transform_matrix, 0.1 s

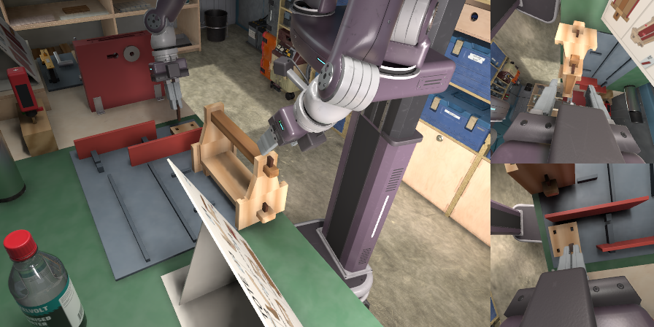R 481 -125 109, -7 36 -93, 97 23 1, 6. L 349 296 251, 13 -57 -81, 98 22 1, 56. Camera 594 810 656, -26 -73 -63, -95 30 4
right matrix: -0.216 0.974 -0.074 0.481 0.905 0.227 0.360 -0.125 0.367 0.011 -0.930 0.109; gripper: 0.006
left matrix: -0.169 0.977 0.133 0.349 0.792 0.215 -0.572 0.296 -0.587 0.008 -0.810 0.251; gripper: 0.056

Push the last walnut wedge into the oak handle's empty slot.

right matrix: -0.220 0.972 -0.086 0.468 0.897 0.236 0.375 -0.097 0.385 0.006 -0.923 0.147; gripper: 0.000
left matrix: -0.169 0.976 0.134 0.349 0.791 0.216 -0.572 0.297 -0.587 0.009 -0.809 0.251
